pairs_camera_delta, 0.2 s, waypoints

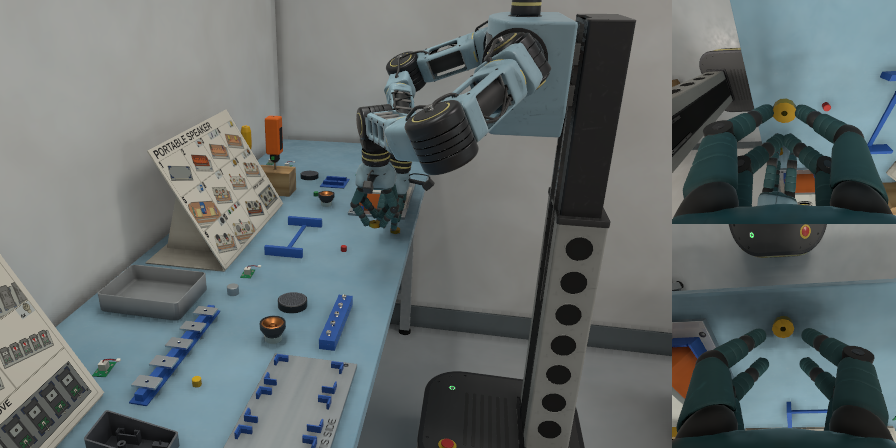R 132 -11 1483, -13 90 42, -26 38 -89, 36, tips 19 -26 131, 19 26 131, -19 26 131, -19 -26 131. L 90 -15 1310, 4 86 50, -96 -10 26, 20, tips 19 18 131, 19 -18 131, -19 -6 130, -19 6 130. Base. Camera 597, -1 -92 -39

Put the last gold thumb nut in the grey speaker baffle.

R: position x=+0 y=+15 z=+7 rotation rx=-0.1 ry=+0.0 rz=+0.1 thumb thumb_x=+0 thumb_y=+0 thumb_z=+0 index index_x=+0 index_y=+1 index_z=+0 middle middle_x=+0 middle_y=+0 middle_z=+0 ring ring_x=+0 ring_y=+0 ring_z=+0 | L: position x=+0 y=+0 z=+0 rotation rx=-0.1 ry=+0.0 rz=+0.0 grip=-15 thumb thumb_x=+0 thumb_y=-6 thumb_z=-2 index index_x=+0 index_y=+9 index_z=-3 middle middle_x=+0 middle_y=+7 middle_z=-3 ring ring_x=+0 ring_y=-7 ring_z=-3 | base forward=+0 left=+0 turn_left=+0.0
